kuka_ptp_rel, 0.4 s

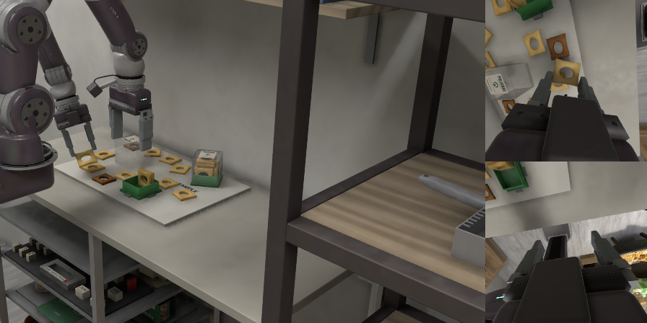R joints 0 2 19 126 0 33 0, 333 -191 249, 0 0 -100, 0 -100 0, 94. L joints 8 23 53 80 -135 -28 15, 443 166 89, 9 -32 -94, -89 41 -22, 51. Torso joints 812. Base. Camera -571 -1322 796, 70 61 -38, 67 -74 5

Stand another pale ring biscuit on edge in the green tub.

R: PTP_REL {A1 0.13, A2 -0.14, A3 0.70, A4 -0.54, A5 0.06, A6 0.02, A7 -0.18}
L: PTP_REL {A1 -25.33, A2 -8.87, A3 4.65, A4 9.74, A5 -1.18, A6 31.70, A7 -6.16}
L: GRIP(48.7)
